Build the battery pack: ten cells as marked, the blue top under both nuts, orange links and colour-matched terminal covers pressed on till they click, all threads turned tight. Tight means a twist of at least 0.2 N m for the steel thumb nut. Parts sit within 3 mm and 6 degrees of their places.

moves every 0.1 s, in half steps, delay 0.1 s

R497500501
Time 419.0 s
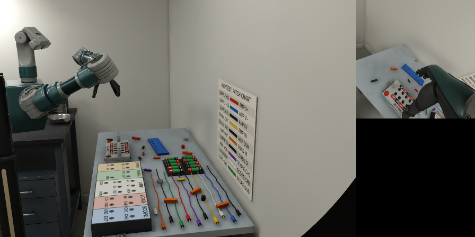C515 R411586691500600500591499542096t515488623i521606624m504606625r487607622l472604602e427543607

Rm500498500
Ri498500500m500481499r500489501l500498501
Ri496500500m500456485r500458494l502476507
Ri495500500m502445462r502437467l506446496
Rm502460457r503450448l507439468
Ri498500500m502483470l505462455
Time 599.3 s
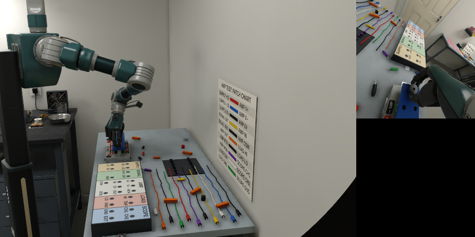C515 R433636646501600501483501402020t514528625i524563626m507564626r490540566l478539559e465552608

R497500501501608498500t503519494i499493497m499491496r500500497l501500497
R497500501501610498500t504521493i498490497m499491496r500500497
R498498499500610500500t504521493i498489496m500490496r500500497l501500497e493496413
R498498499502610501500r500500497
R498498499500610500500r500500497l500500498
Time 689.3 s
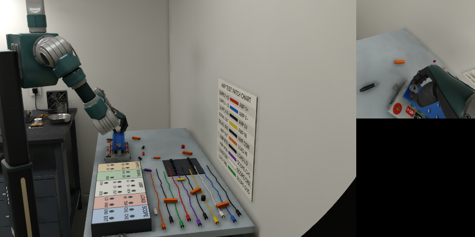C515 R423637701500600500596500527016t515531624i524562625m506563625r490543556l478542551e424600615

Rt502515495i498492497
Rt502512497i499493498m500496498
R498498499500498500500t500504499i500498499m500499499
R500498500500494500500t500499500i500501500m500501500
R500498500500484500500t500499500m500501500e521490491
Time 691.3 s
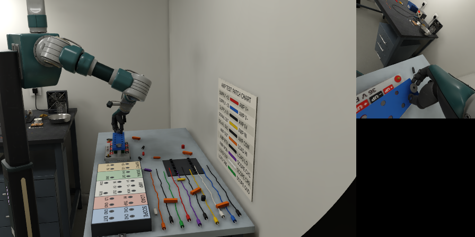C515 R424637702502600500433502574029t515525625i524568625m506569625r490541566l478539560e460563611

R493498502501418503500
R496498500502434501500
R496500499500462500500
hold
hold
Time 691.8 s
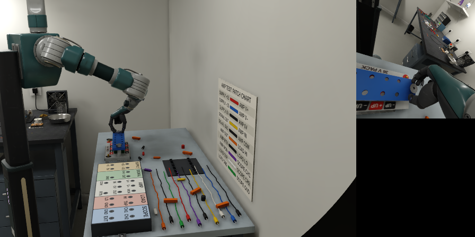C515 R424637702501600501402501521029t515525625i524568625m506569625r490541566l478539560e457564623

R498498499499502497500t500504500i500497500m500497500
R498498499499504497500t500506500i500495500m500495500
R498500499498506499500i500495500m500495500
R498500499500508500500t500505500i500494500m500495500
R497500501500512500500t500500499i499499500m500495500
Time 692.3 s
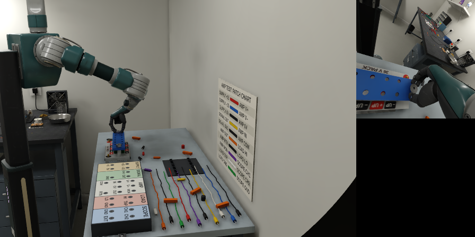C515 R424636702502600500403502523021t515529625i524564626m506565625r490541566l478539560e457564623

R497500501500520500500t501513496i499494498m500495498r500500499l501500499
R498500499500538500500t503526491i498488496m499489495r500500497l501500497
R498500499501558498500t504535485i497483494m499485492
R498500499501568498500i497484494r500500497l501500497e514490454
R497500501500570500500i497483493m499483492r500500497l501500498
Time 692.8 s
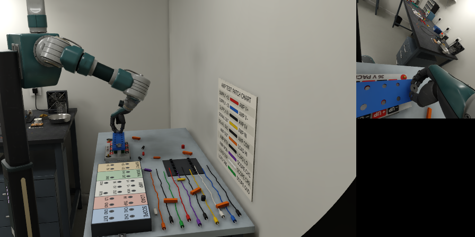C515 R424637701502600499413502549016t515532624i524562625m506564625r490541564l479539557e459564616

R497500501500568500500l500500498
R498500499500568500500r500500497l500500498
R498500499498568499500
R497500501498568499500i496484494r499500497l500501498
R497500501501564498500
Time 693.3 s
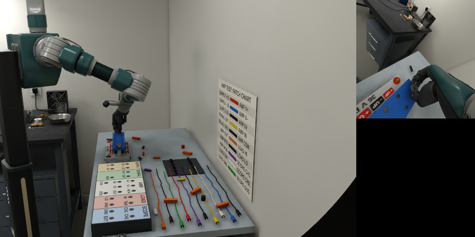C515 R424637701501600499457502590016t513532624i525561625m506564625r491540560l479539554e460564607

R499498502501558498500
R501498503501546498500t508532486r500501498l500501498
R501498503501534498500
R502498501501518498500
Rt510532486r500502499l500501499
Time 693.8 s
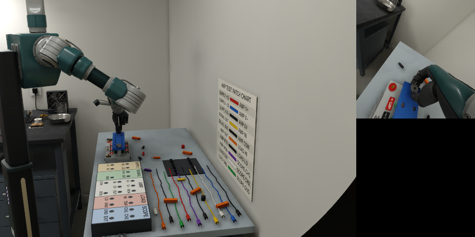C515 R423637701501600499501501600015t511532624i524561625m506564625r490541557l478541551e454575602

hold
hold
R503498503500514500500
R503498503500526500500
R501498503501534498500t510533485i497483494
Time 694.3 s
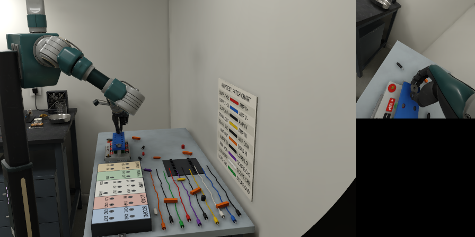C515 R423637701500600499507501600015t512532624i524561625m506563625r490543556l478542550e453576601

R503498503501534498500
R503498503501534498500
R501498503498534499500
R501498503498534499500
R503498503501534498500
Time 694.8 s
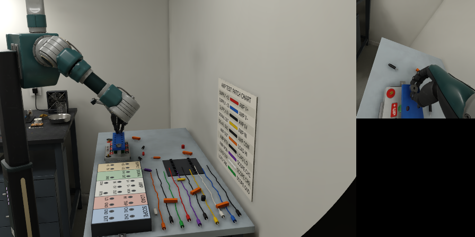C515 R423637701500600499536501593014t512532624i525561625m506563625r490543556l478542550e447583602

R504498501501534498500t513533485e482518512
R504498501499532497500
R504498501498522499500
hold
Rt515534484i495485493
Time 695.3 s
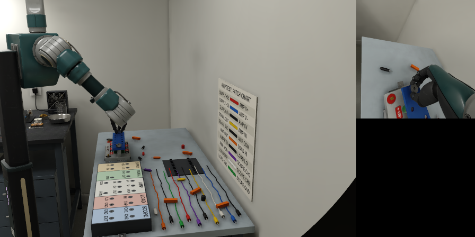C515 R423637701500600500559501581014t511532624i525560625m506563625r490543556l478542550e443588605

hold
R504498501499502497500
R504498500499510497500
R504498500499520497500
R504500500498524499500
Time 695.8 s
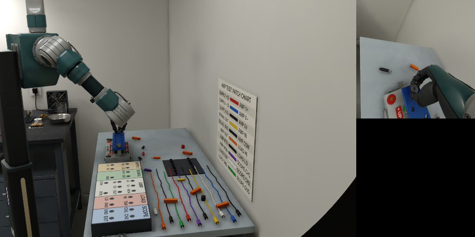C515 R423637701500600500561500579015t513532624i524561625m506563625r490543556l478542550e442589605

R504500500498524499500
R505498498499516497500
R505498498499508497500
Rt515534484i496483493
hold
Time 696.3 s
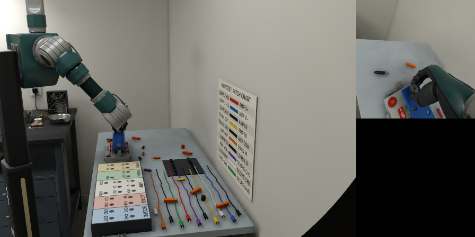C515 R423637701500600500572500570015t513532624i524561625m506563625r490543556l478542550e439591607

R498500499500500500500
hold
hold
hold
R497500501500500500500
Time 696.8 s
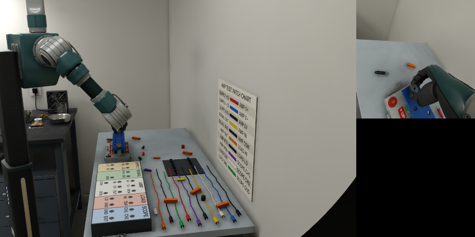C515 R423637701499600500571500570016t515531624i524561625m506563625r490543556l478542550e439591607

hold
hold
hold
R497500501500500500500
hold
hold
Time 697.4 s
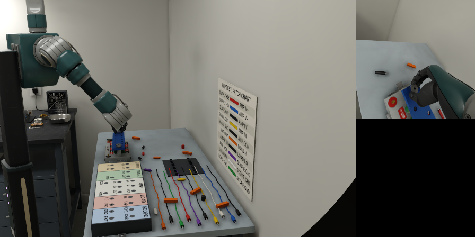C515 R423637701499600501571500571016t515531624i523561625m505563625r490543556l478542550e439591607

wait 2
Rt507520493i498491497m500491496
Rt501502500i500499500m500499500
Rt500499500i500501500m500501500
Rt501499500i500502500m500501500
Rt501499500i499502500m500502500
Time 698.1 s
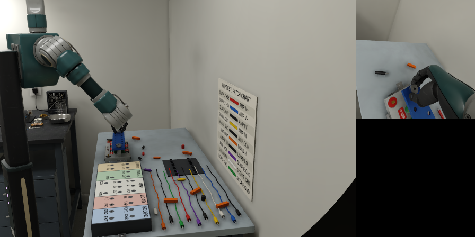C515 R423637702499600501571500571020t513529625i524563625m505564625r490543556l478542550e439591607

Rt501499500i500502500m500503500
Rt501494500i500507500m500507500r500499502l500499501
Rt501493499i500507500m501505500r500498506l501498505
Rt501496500i500504500m501502500r500499505l500498504
Rt501500500r500499503l501499506
R498494499t500501500r500500502
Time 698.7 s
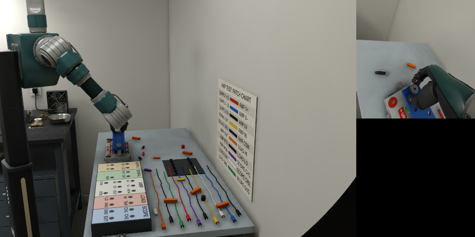C515 R423637702499600501571500570033t515522624i524570625m506571625r490541560l478540554e439591607

R501486498498502499500t500501500r500500502l501499504
R504474501r500500502l500500502
R505466509498502499500r500500502
R509470514r500500502l500500501
R510484519r500500502
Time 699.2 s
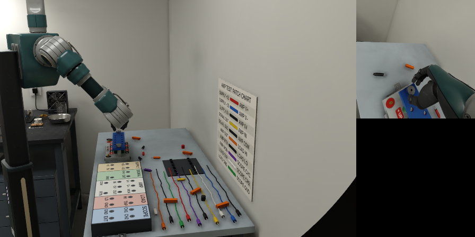C515 R424632702499600500572501569032t515523624i524570625m506570625r490541564l478539559e440590608

R509494516
Rr500499501
hold
hold
Ri500501500
Rt500493501i499509502m499491495
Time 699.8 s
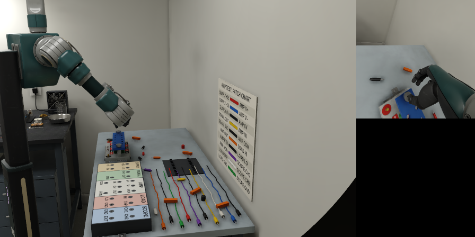C515 R426630705499600499572501569032t515523624i524570625m506570625r490540566l478539560e440590611

Rt499481502i496522502m499479480
Rt500471500i495530499m499477463
Rt500472497i494525496m500486462
Rm501495472
Ri496505498m501498486
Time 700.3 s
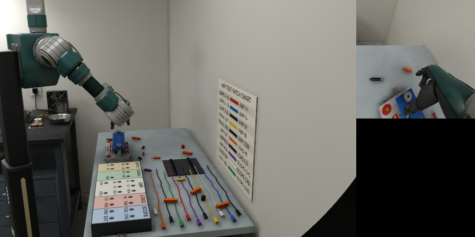C515 R426630705499600499572501569066t515493624i518603625m505545584r490540566l478539560e440590611

Rm501499494
Ri499500500
hold
R500496504500498500500t500510502i500495502
R506490513500494500500t500516502i500490502
R518492531500490500500t500515501i500489501
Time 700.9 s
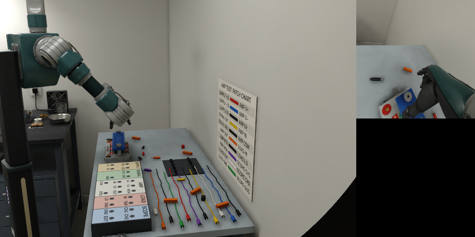C515 R426630705499600499572501570069t515490623i515605624m506544575r490540566l478539560e441589611

R531510551500484500500t500510500i500488500
R540526563501480498500t500509500i500489500e514480531
R544534567501478498500t500512500i500488500
R543538566501476498500t500512500i500488500
R540544563503478499500t500510500i500489500
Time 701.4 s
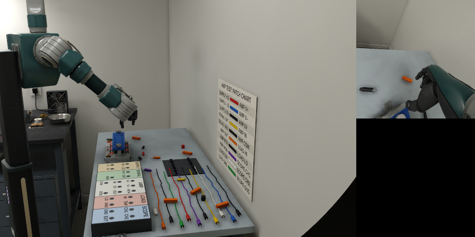C515 R435633718500600499561501579039t515511625i515585626m506544575r490540566l478539560e443585618

R531550551503480499500t500509500i500488500
R520554531503486499500t500509500i500488500
R507552516501492498500t500505500i500494500
R500542504500496500500t500504500i500495500
R497526501t500504499i500495499
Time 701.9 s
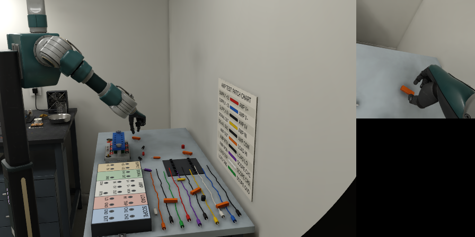C515 R443646729500600499548501588016t515525625i515567626m507544574r490540566l478539560e441585625

Rt501514496i502485496m500500497r500501498l500500498
Rt500501500i499500500m499500500r500500501l501500500
Rt500498501i499504501m500500501r500500501
Rl500500501
hold
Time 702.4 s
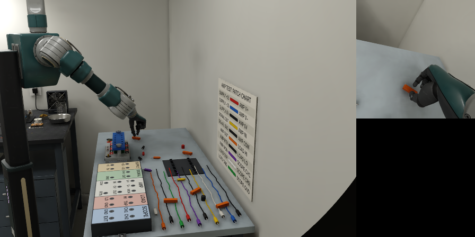C515 R443650729500600499547501588008t515530624i515562625m506544574r490540566l479539559e440586626

hold
Ri500501500
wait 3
R498506499501498498500
R498512499
R498516499
R497516501e498500506
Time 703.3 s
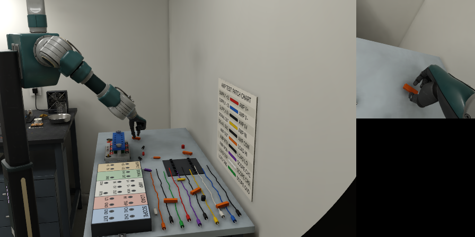C515 R444651729501600500547500588011t515529625i515565625m507544575r490540566l478539560e440586625

R497514501e500498506
R497510501
hold
hold
hold
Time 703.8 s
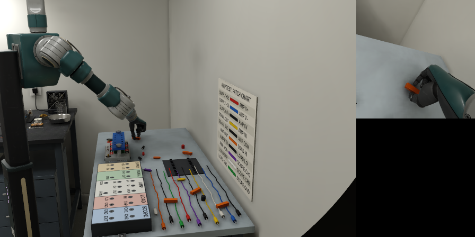C515 R444654729501600500547500588011t515529625i515565625m507544575r490540566l478539560e439586626

Rt500506500i500496500
hold
Rt500506500i500495500
Rt500506500i501495500
Rt500501500i500499500
Rt501505498i501496498m500500499r500500499l501500499
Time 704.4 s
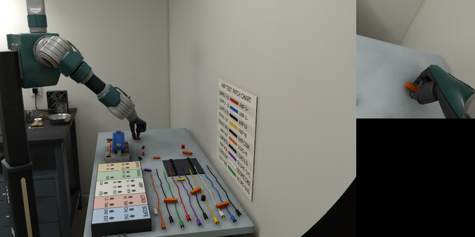C515 R444654729501600500547500588003t515535625i516561626m507544575r490540566l478539560e439586626

Rt501509497i501491497m500500497r500500497l501500497
Rt501512495i502489496
R496492499t501511496m500500497r500500497l501500497
R495478496500498500500t501511496m500500497r500500497l501500497
R491464486500492500500m500500497r500500497
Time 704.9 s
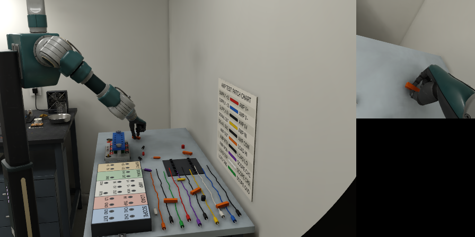C515 R443653729501600500546500589001t515536624i516560625m507544571r490540563l479539556e440586626

R485454468501486498500t501511497m500500497r500500497l500500498
R476448452501478498500i501489497m500500497r500500497l500500498
R469442436500470500500
R466440428497466501500m500500497r499501498l500501498
R463440425497466501500e545456434
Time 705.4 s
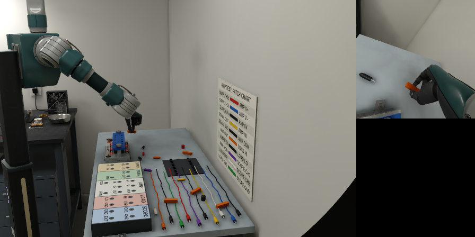C515 R438640717502600500529499596001t515536624i516560625m507544567r491540558l479539553e447582615

R461440424500466500500m500500497
R463440425500464500500r500501499l500501499
R463448425497464501500
R464464428497464501500m500501499r500501499l500501499
R470496441499468502500
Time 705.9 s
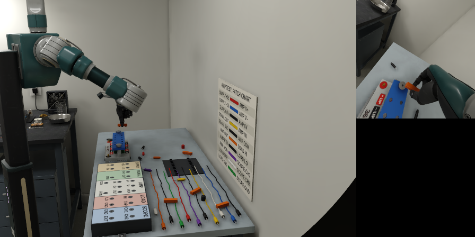C515 R429626698502600500499500600001t515536624i516560625m507544564r490541557l478541551e456571598

R480530464499476502500
R490548483497486501500r500502499
R495544496500492500500
R496528500500496500500
R496512500
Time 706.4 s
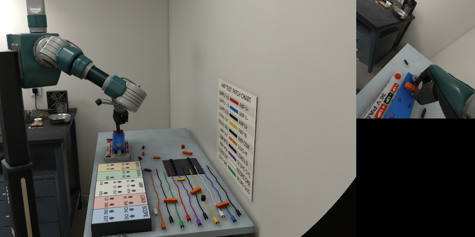C515 R426634691501600500482500598002t515536624i516560625m507545563r490543556l478541551e456570591

hold
hold
R500502500
R501504498499502502500
R499506497
R499506497
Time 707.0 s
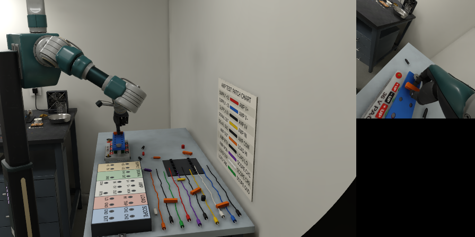C515 R426635691500600499483501599002t515536624i516560625m507545563r490543556l478541551e456570591

R498506499
R498506499
R497506501
hold
R497502501
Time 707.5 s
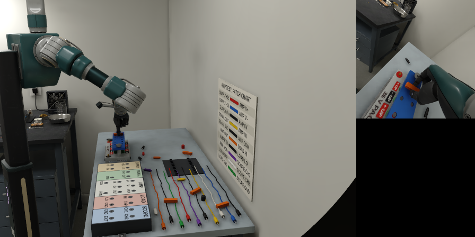C515 R426637691500600499483501599002t515536624i516560625m507545563r490543556l478541551e455571591

hold
hold
Rt501508497i502492497
Rt500503499i500497499
Rt500499500i500501500
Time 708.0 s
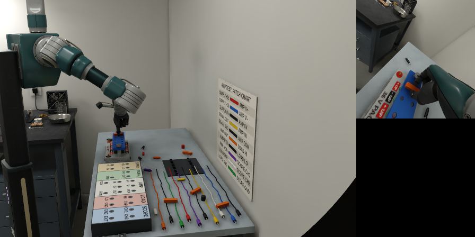C515 R426637691500600499483501599002t515535624i516559625m507545563r490543556l478541551e455571591

R496500499t500499500i499501500
Rt500498500i500502500
Rt500498500i500502500
Rt500497500i500503500
Rt500498500i499503500
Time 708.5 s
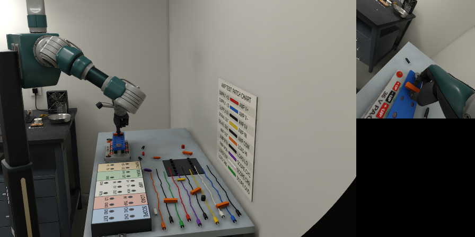C515 R426637690500600499483501599006t515532624i516562625m507545563r490543556l478541551e455571591

R497498501i499503500
R497488501
R500478500500502500500t500499500m500500501r500499501l500500501
R515472495500506500500i500499500m500498504r500498504l500499503
R535476492500508500500m500499504l501497504e513472484
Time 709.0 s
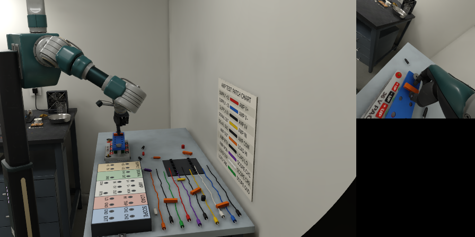C515 R426634690500600499484501599010t515530624i515565625m507545563r490543556l478541551e456570590

R557486486500512500500m499499507r500499506l501498505
R571498483500516500500
R586508478500520500500m500500503r500500504l500499503
R598516476501520498500m500500502l500500502
R602520476501522498500m500500502r500500502
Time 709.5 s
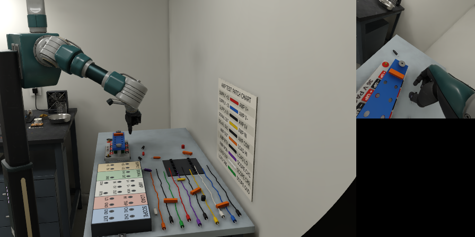C515 R445633686500600500498500600009t515530624i515564625m506543571r490541564l479538558e458564584

R602520476498522499500m500500502l500501501
R602520476498522499500m500500502r500499501l500500501
R602520476501522498500r500499501
R603520474501522498500m500501502
R603520474501522498500e506490502
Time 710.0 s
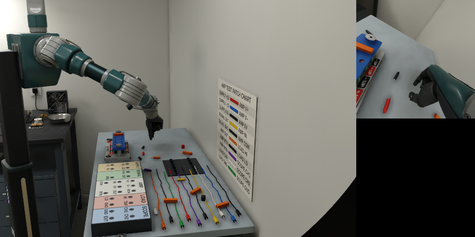C515 R472638678500600499518501598009t515530624i515564625m507543573r490540566l478539559e458561579

R602520476501522498500
R601520478501520498500
R599520477498520499500
R598520474498522499500
R586520478501520498500
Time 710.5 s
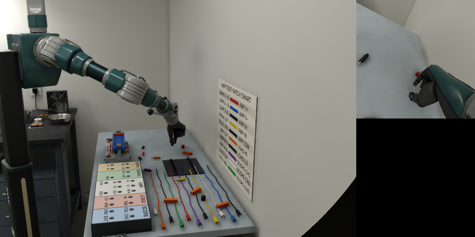C515 R500644671500600499536501593009t515530624i515564625m507544575r490540566l478539559e459560581

R571520483501516498500
R545522490501510498500
R524520492499506497500
R508512497
hold
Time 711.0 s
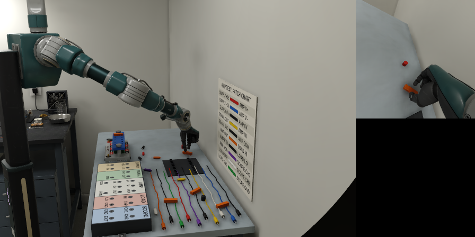C515 R514650667500600499546500589009t515530624i515564625m507544575r490540566l478539559e459564587

hold
hold
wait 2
R495496502
hold
hold
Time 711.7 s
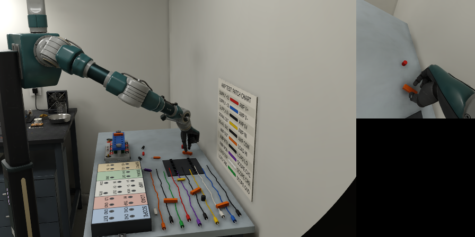C515 R515649668501600499546500589009t515530624i515564625m507544575r490540566l478539559e459564588

hold
R496502499
R494508498
R494514500502500501500
R496514500
R496512499
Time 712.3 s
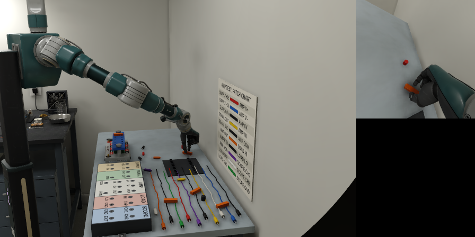C515 R514652667500600500546500589009t515530624i515564625m507544575r490540566l478539559e458565588

R496508500
R496504500
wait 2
Rt500503500i500498500
Rt500505500i501495500
hold
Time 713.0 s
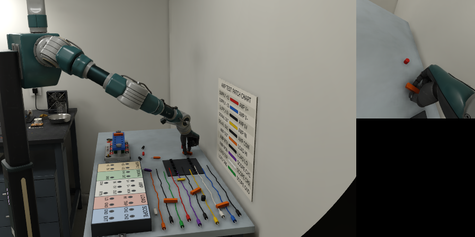C515 R514654667500600500546500589009t515530624i515564625m507544575r490540566l478539559e458567589

Rt500505500i501495500
Rt500501500i500499500
Rt500505498i500495498m500500499r500500499
Rt501509497i501491497m500500497r500500497l501501498
Rt501511496i502489496l501501497
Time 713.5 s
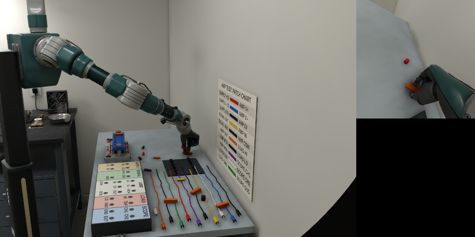C515 R514654667500600500546500589003t515534625i516560626m507544575r490540566l478539559e458567589

R496496500m500500497r500500497
R491484501t501511497m500500497r500500497l501500498
R484472502500498500500m500500497r500500497l500500498
R464466505500492500500m500500497r500500497l500500498
R441468507500488500500e507474471
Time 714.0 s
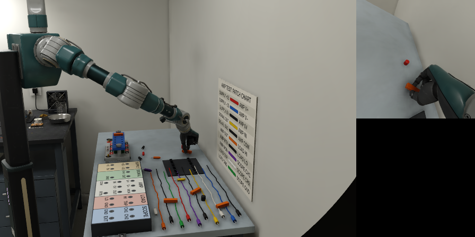C515 R513651668500600500545500589002t515535624i516559625m507544570r491540561l479540555e458565588

R418470511500484500500m500500497r500501497l500501498
R404470514500482500500
R397472515497480501500m500500497l500501498
R398474513499478502500m500500497r499501499l500501498
R400476514500478500500
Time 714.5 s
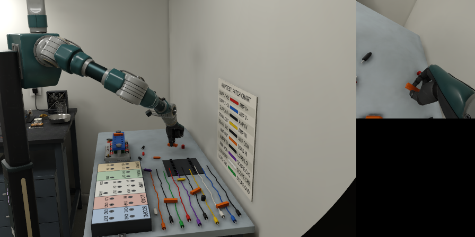C515 R493643671501600500532500595002t515535624i516559625m507544566r491541557l479541552e459560579

R397476515500480500500
R399474516500480500500m500501499r500501499
R399476516499480502500
R400478514499480502500
R397476515500480500500
